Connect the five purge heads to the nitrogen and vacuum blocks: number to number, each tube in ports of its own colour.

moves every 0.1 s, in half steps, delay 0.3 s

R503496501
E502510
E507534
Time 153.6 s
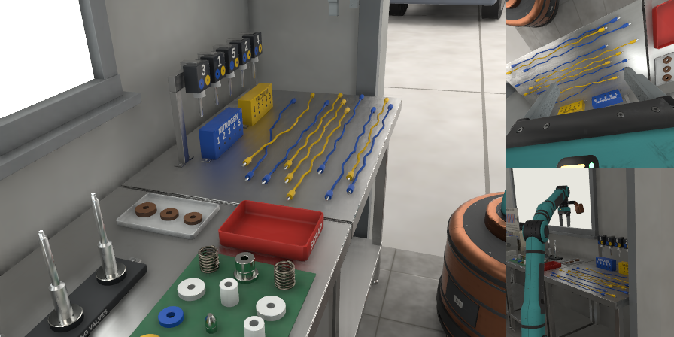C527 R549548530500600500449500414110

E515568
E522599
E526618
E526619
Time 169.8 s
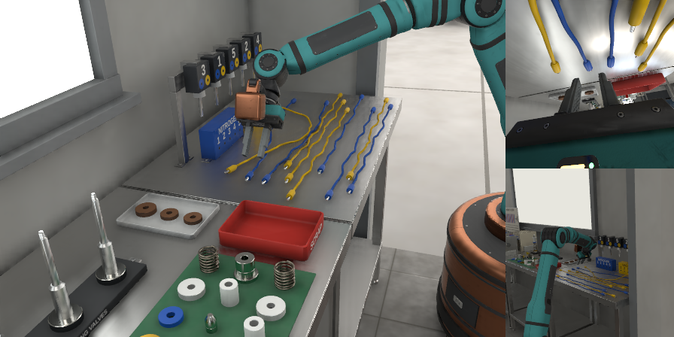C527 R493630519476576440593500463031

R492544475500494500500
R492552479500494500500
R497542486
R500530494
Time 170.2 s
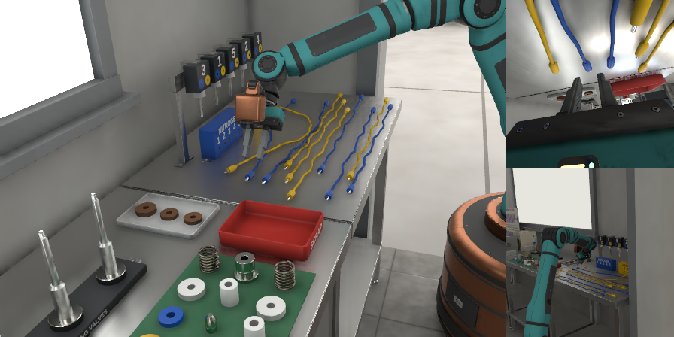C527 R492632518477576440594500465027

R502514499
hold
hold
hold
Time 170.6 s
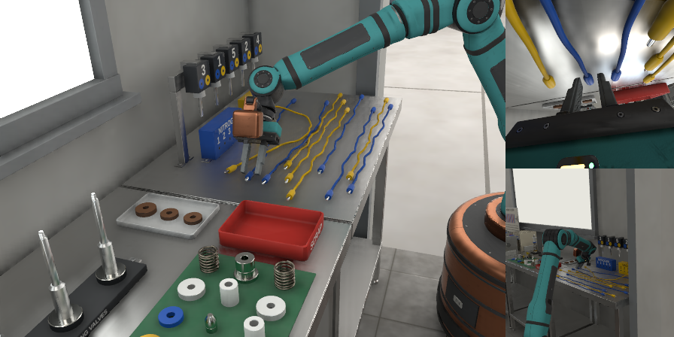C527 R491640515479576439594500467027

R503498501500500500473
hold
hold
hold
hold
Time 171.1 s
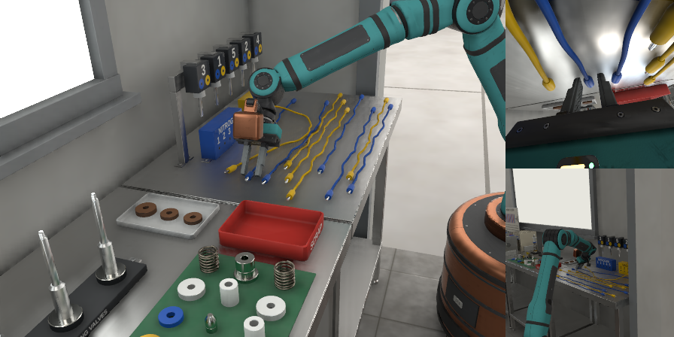C527 R491640515479576439594500467021

hold
R503480501502502499500
R503462501502504499500
R501446508500516500500
R499446515500528500500
R498456522500540500500
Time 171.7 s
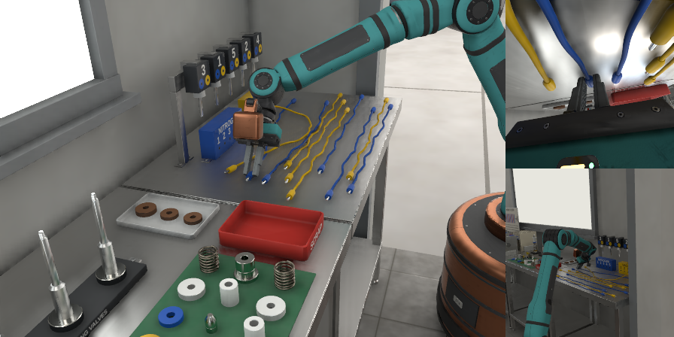C527 R491640515479576439594500467013

R497466523501546502500
R497476524501548502500
R497478525501548502500
R497482527500548500500
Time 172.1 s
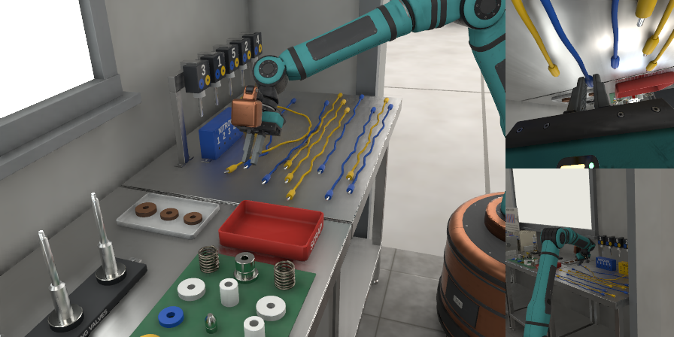C527 R491632517471577443589499455013

R497484528500548500500
R499490528500548500500
R498494528501548501500
R501494528500548503500
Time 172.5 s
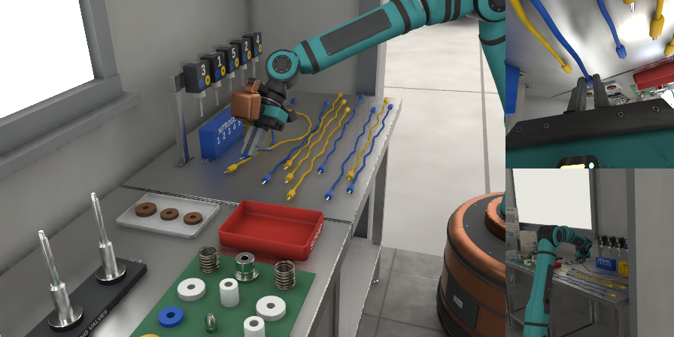C527 R490629521456577453573500431013

R500494529501548503500
R500496528500548500500
R499498529500548500500
R501498529500548500500
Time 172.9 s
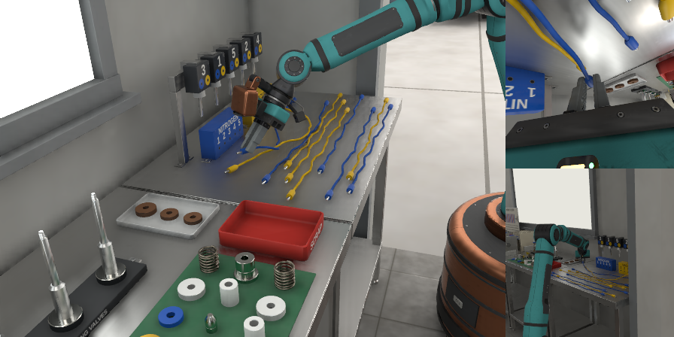C527 R489628526445577468550500413013

R503498530502548501500
R503500530502550500500
R503506529500550500500
R503510530500550500500
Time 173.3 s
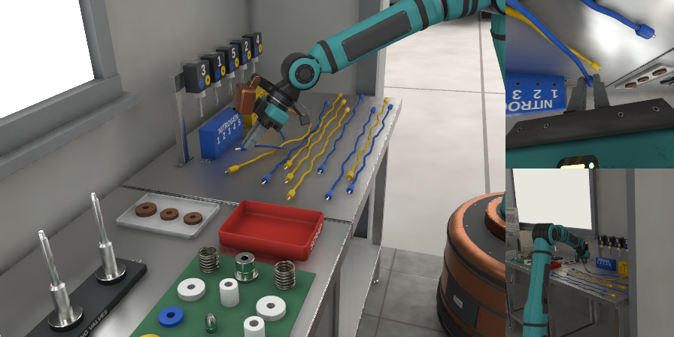C527 R489628531438577484524499403013

R503512530500548500500
R504512530500548502500
R498514531500546502500
R478520533500538500500
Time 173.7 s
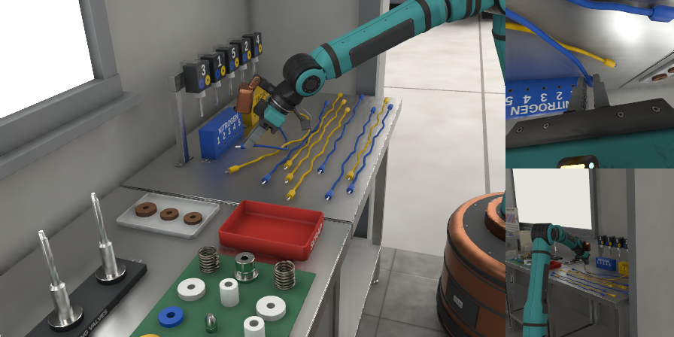C527 R489630536436577503495500400013

R457526534502526499500
R451522531502514499500
R461510521
R479498512
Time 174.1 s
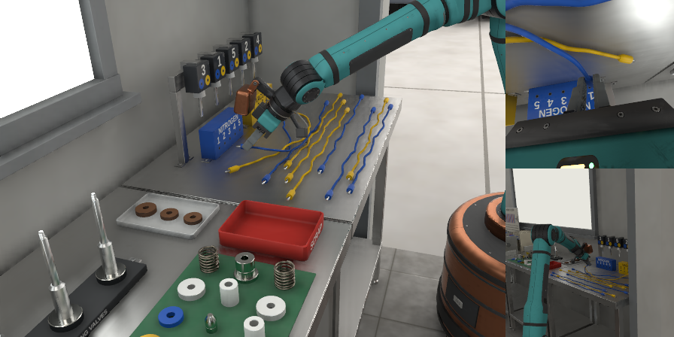C527 R488633541438576520469499405013

hold
hold
hold
R496498501500500504500
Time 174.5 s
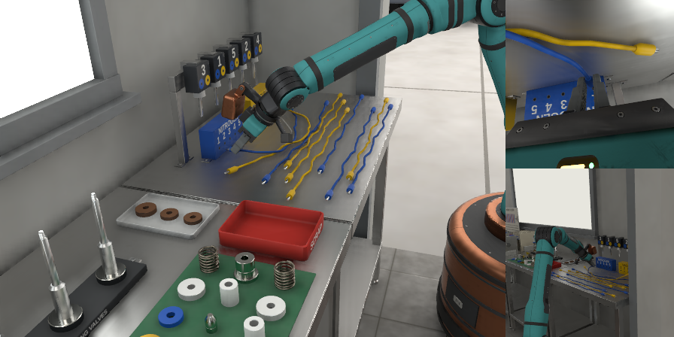C527 R480636545440576524463500407013

R491498504501500508500
R485500506
R483498507
R482496509
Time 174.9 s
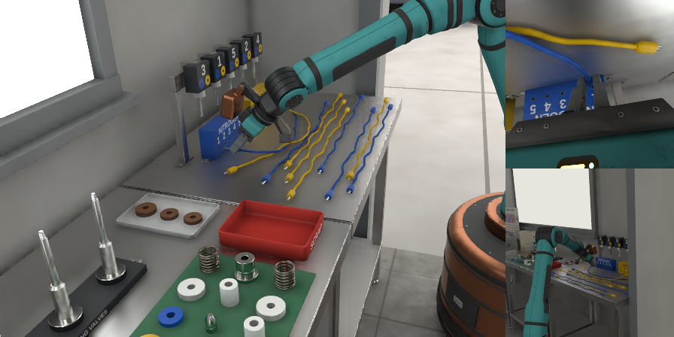C527 R480636545440576524463500407013

R484496508
hold
hold
hold
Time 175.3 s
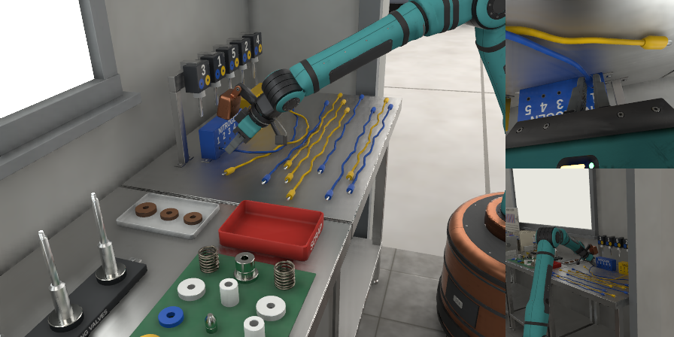C527 R477636546438574524463499407013

R488498507502500506500
R477498513503500507500
R470498516504500509500
R468498517
R467498515
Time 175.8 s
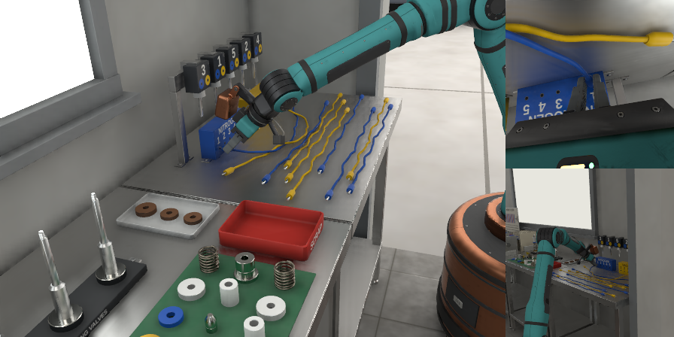C527 R475636547437574525463500407013

R473498513
R489498504501500502500
R502496499499498498500
R506496498
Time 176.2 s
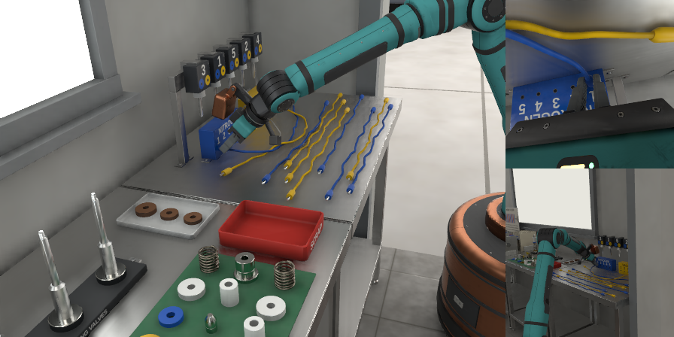C527 R473636548437573525463500407013

R508496499
hold
R507496502500502500500
hold
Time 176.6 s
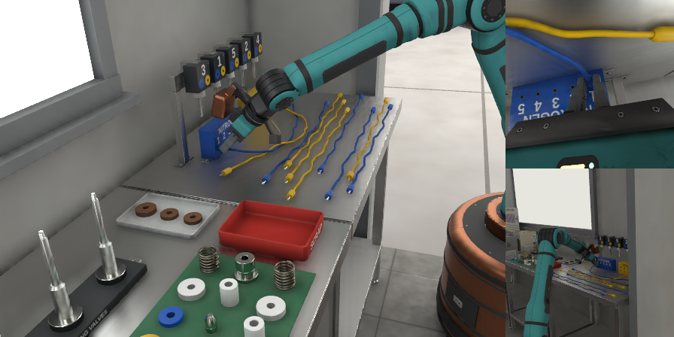C527 R473636548437574525464500407013

hold
hold
R504496500500500500500
hold
hold
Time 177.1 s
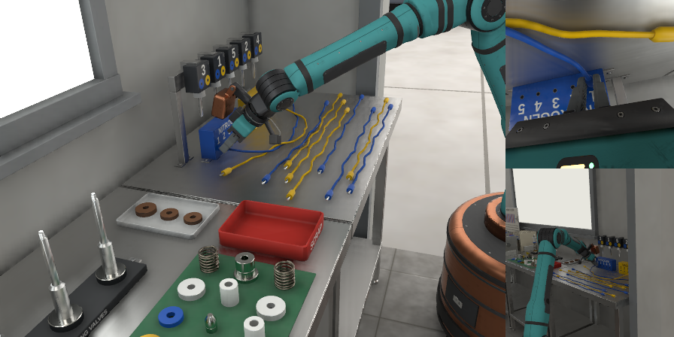C527 R473636548437574525463500407013

hold
R504496499500500500511
hold
hold
hold
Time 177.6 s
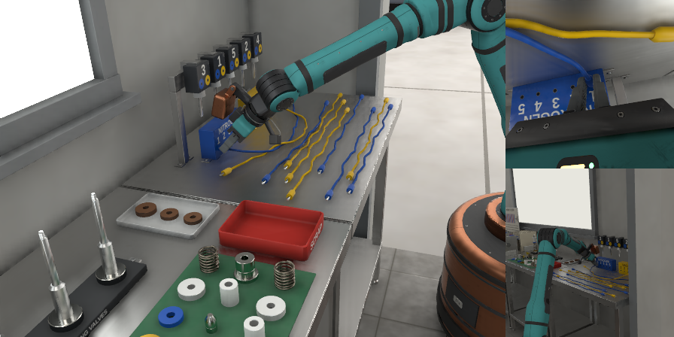C527 R473636548437574525463500407013

R506490500
R519478495
R533462487500496500507
R544448476499486498500
R546448469499474498500
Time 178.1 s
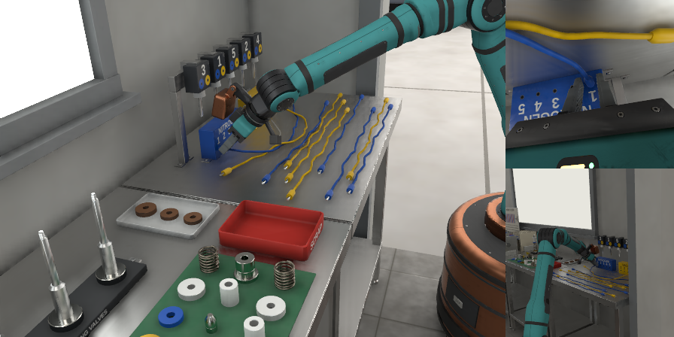C527 R473636548437574525463500407024

R539460467497464499500
R529478466498456501500
R523488467500454500500
R520492468500452500500
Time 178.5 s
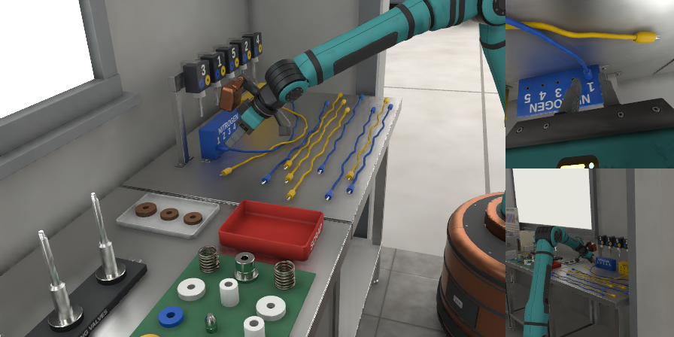C527 R479629544436574521470500405031

R523492469500452498500
R523494469498452498500
R523494467498452500500
R525496466500452500500
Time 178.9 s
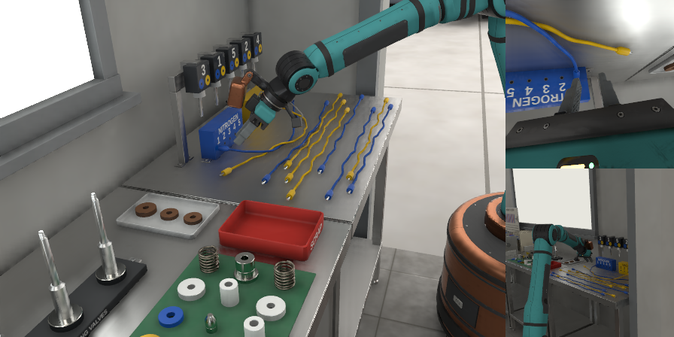C527 R484626538433574503496500400031

R526496468500452500500
R526496469500452498500
R525498468501452498500
R526498467500452500500
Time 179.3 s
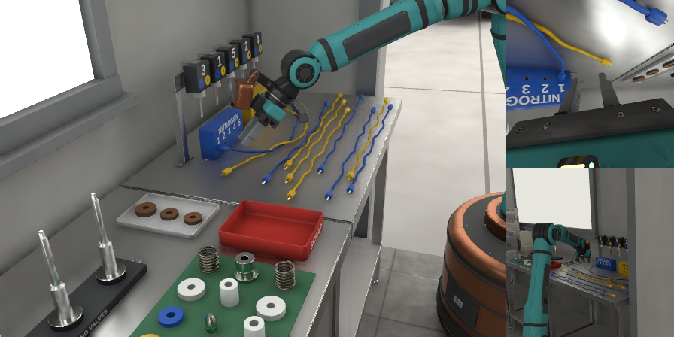C527 R487626533436575484524500403031

R526500468500452500500
R527500469498452499500
R527500470499452497500
R528502471501452498500
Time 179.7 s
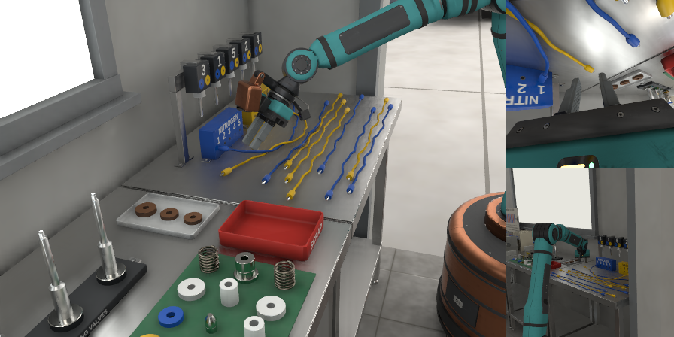C527 R491626527443576468550500413031

R530504470500452500500
R530506471500452500500
R528506471500452500500
R527506473500454500500
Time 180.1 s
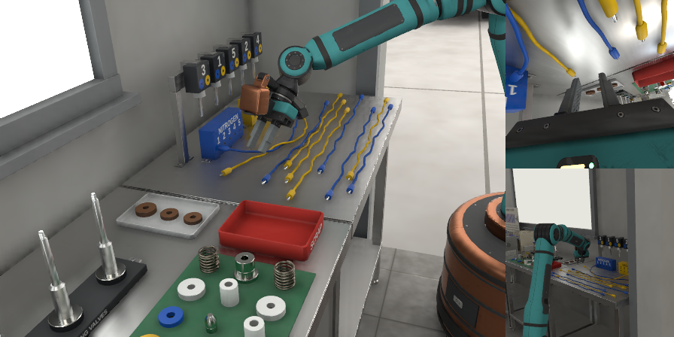C527 R495627522455576453572500431031

R525506475499460498500
R522504482499466498500
R516502486501476497500
R512502491500484500500
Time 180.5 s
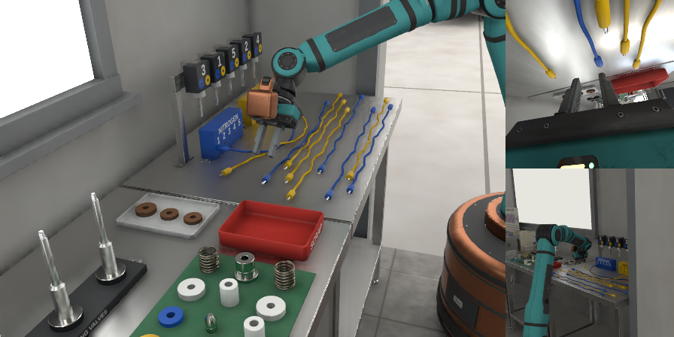C527 R500629517470576443589500454031

hold
hold
hold
hold
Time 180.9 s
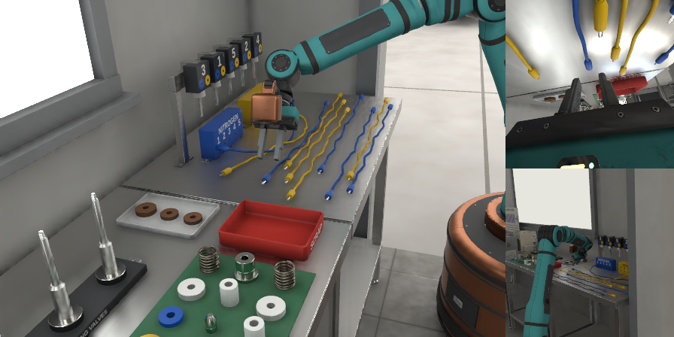C527 R503630514480577439595500468031

hold
R503496501
R501494502
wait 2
R503496501
hold
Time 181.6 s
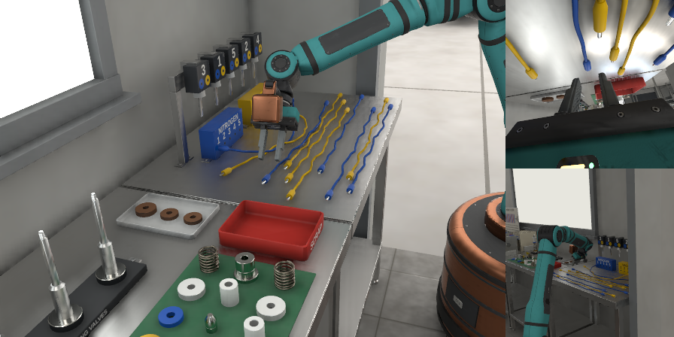C527 R503630514481576438595500470031

hold
R499510490500506500496
R496526480500512500500
R494544475500514500500
R495552479500514500500
R498544488
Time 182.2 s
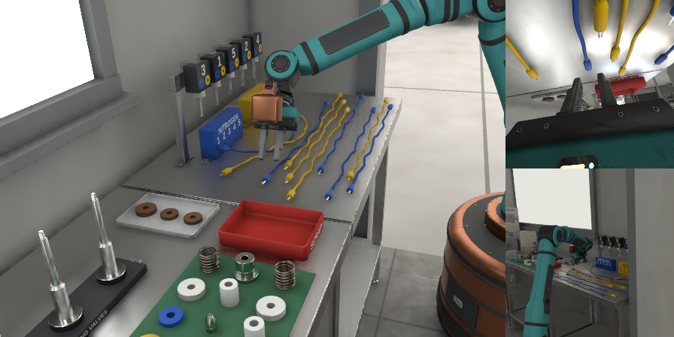C527 R503631513480576439595500468027

R500530496
R502514499
hold
hold
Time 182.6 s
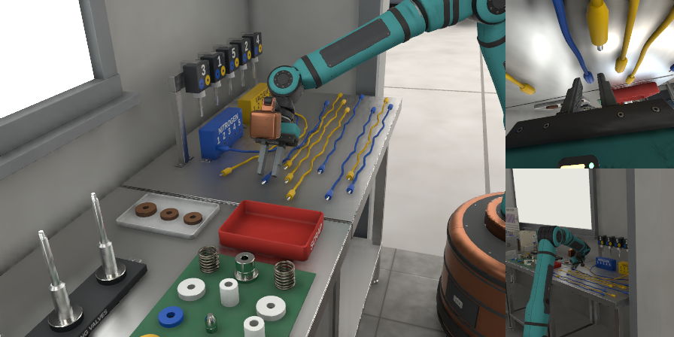C527 R501639510476576440592499462027

R503498501500500500473
hold
hold
hold
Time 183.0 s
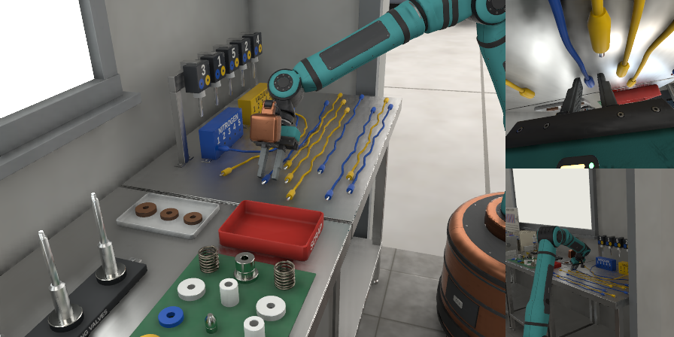C527 R501640510476576440592500462023

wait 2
R503480501
R502462504500504500500
R500446515500514500500
R496444528501528502500
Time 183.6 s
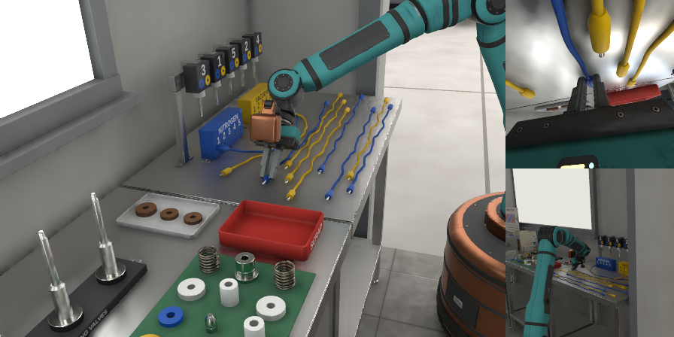C527 R501640510476576440592499462013

R496454539501538502500
R494464546501544502500
R493476548500546500500
R492480549500546500500
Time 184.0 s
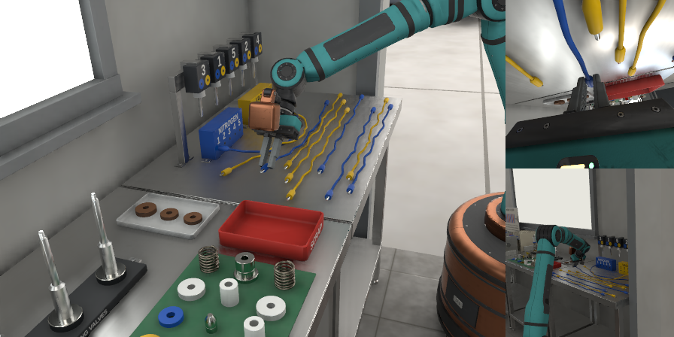C527 R501633513470576443588499453013

R492484549500546500500
R494486551501546501500
R495490551501548501500
R494492550502548501500
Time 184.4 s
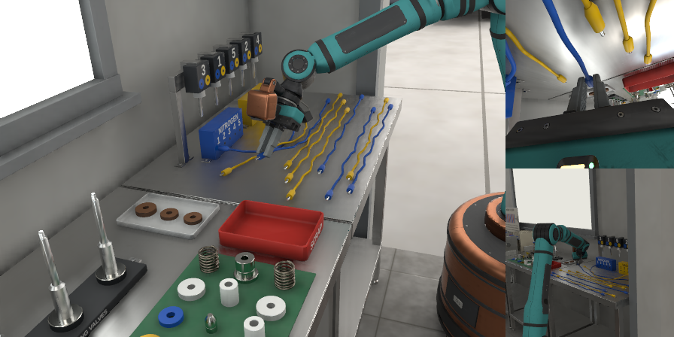C527 R499629521456576453572499431013

R495494551500548500500
R496496552500546500500
R498496551500546500500
R497496551502546501500
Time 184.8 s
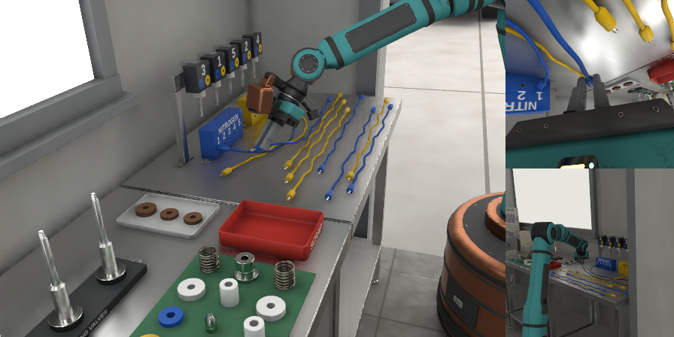C527 R498628529445577467550499413013

R498498551502548501500
R497500551502548501500
R499504551500548500500
R499506552500548500500
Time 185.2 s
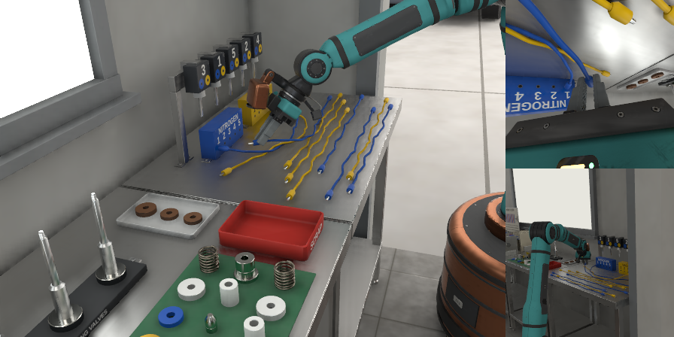C527 R497628538438577484525499403013

R498510552500548500500
R498512552500548500500
R498512552502546502500
R493516553502544502500
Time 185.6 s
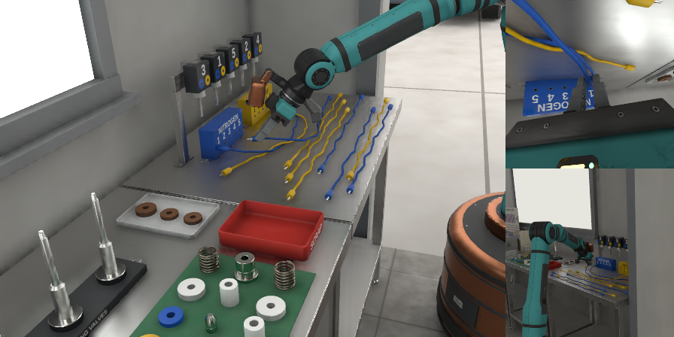C527 R496629547436577502497499400013

R474520550500534500500
R455524546500524500500
R450518534
R461510521
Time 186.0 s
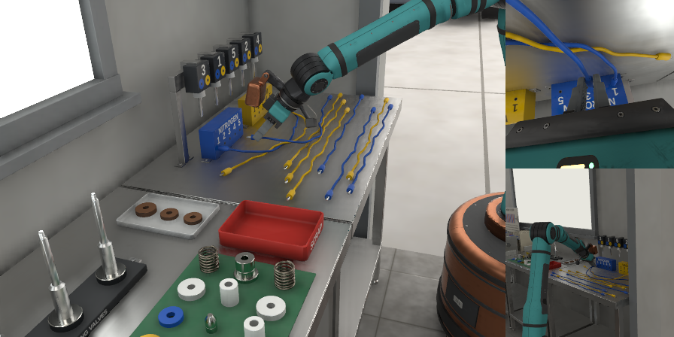C527 R495632556438576519471500404013

R480500510
hold
R501496502
hold
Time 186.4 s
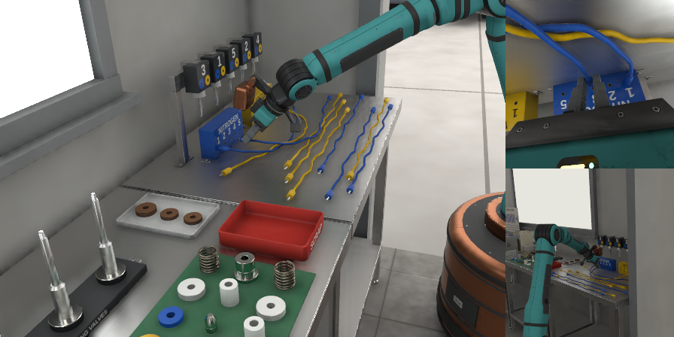C527 R487636561440577523463500407013

hold
R497498503501500504500
R491498506503500507500
R486500508
R484498508
R482496509
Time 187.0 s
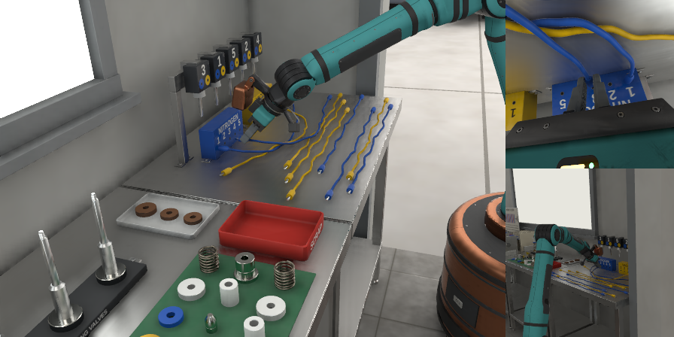C527 R486636562440576524463500407013

R482496509501500502500
R478496511502500506500
R475498512503500507500
R470498516504500509500
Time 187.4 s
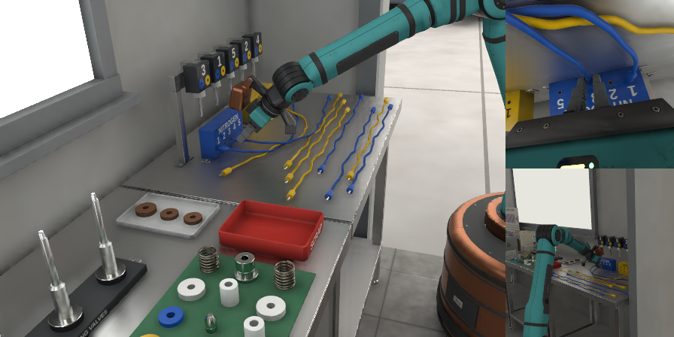C527 R483636563438574524463500407013

R470498516
R467498515
R473498513
R489496504499500503500
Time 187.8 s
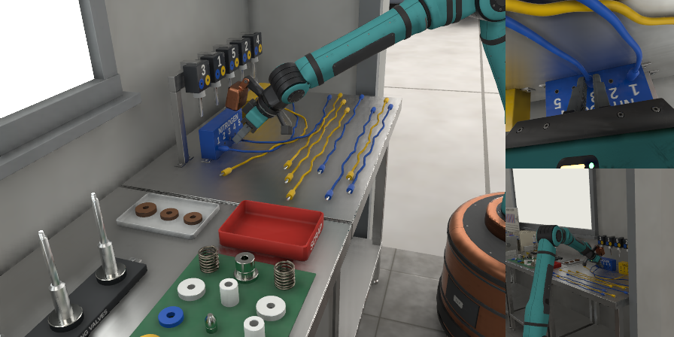C527 R481636564437573525463500407013

R502496499497500499500
R506496498
R508496499
hold
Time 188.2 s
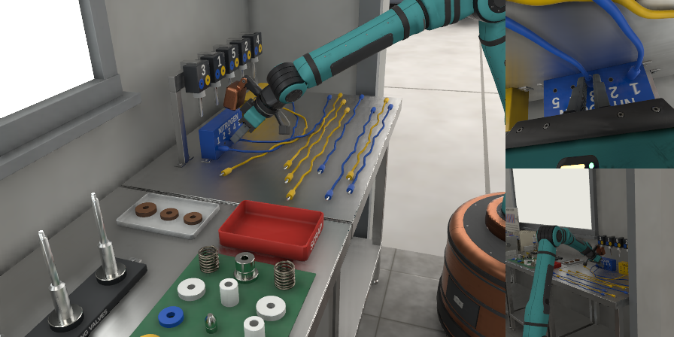C527 R480636564437573525463500407013

hold
R504494500
R504494500500500500500
hold
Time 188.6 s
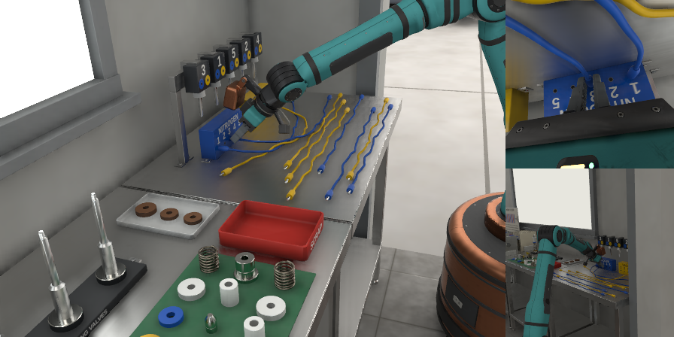C527 R480636564437574524464499407013

hold
R504494499500500500511
hold
hold
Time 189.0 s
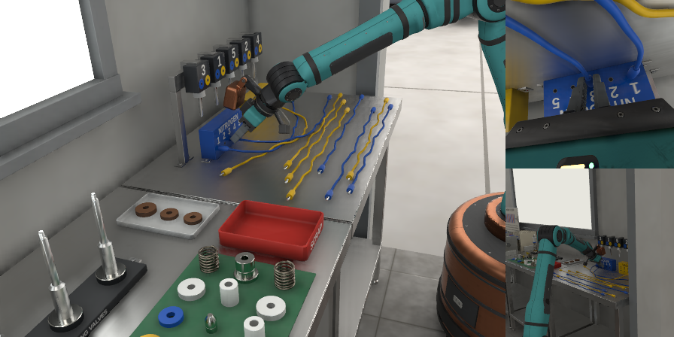C527 R480636564437574524464499407013

hold
R504498500
R512486498
R526472496500502500507
R547454505500508500500
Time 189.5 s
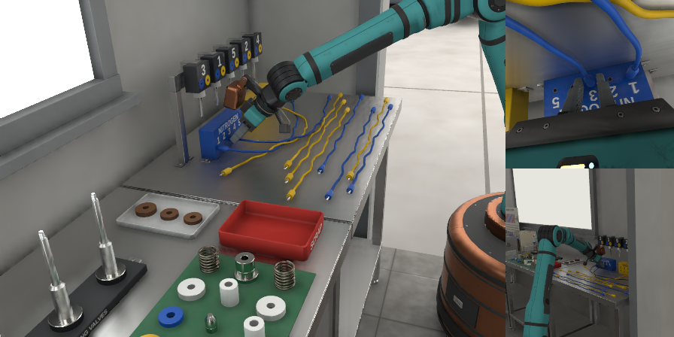C527 R480636564437574524464499407024

R568446525500518500500
R580454554500528500500
R583470579499538498500
R583484595501544497500
